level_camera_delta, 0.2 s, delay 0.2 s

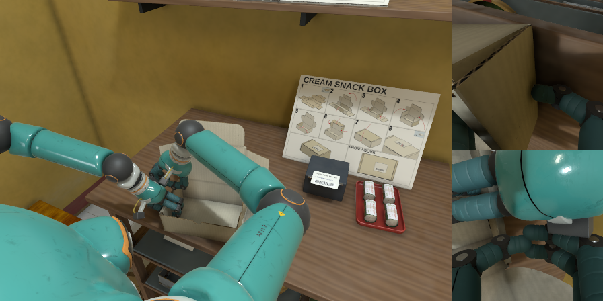R -200 586 634, -43 88 23, -86 -47 21, 0, tips 0 -5 129, 12 3 131, -12 4 130. L -183 663 597, 44 89 16, -86 36 37, 10, tips 0 12 129, 12 -15 131, -12 -13 131. Base. Camera 676, -2 59 80, 100 4 0

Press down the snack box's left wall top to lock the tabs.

R501507499t500500500i500499500m500499500 L500500500500500500497t500498500i500501498m500503498 B500500500
